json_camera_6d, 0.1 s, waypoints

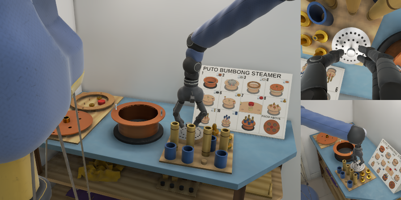R 171 99 1307, 0 92 39, -100 -3 8, 39, tips 0 -32 177, 15 30 178, -15 30 178. Base. Camera 696, 0 -92 -40
{"arm": {"position": [0.171, 0.099, 1.307], "rotation": [-0.088, 0.392, -0.916, -0.996, -0.034, 0.082], "gripper": 0.039, "thumb": [0.000, -0.032, 0.177], "index": [0.015, 0.030, 0.178], "middle": [-0.015, 0.030, 0.178]}, "base": [0.000, 0.000, 0.000]}

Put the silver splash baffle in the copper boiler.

{"arm": {"position": [0.171, 0.103, 1.309], "rotation": [-0.097, 0.398, -0.912, -0.995, -0.043, 0.087], "gripper": 0.039, "thumb": [0.000, -0.032, 0.177], "index": [0.015, 0.030, 0.178], "middle": [-0.015, 0.030, 0.178]}, "base": [0.000, 0.000, 0.001]}
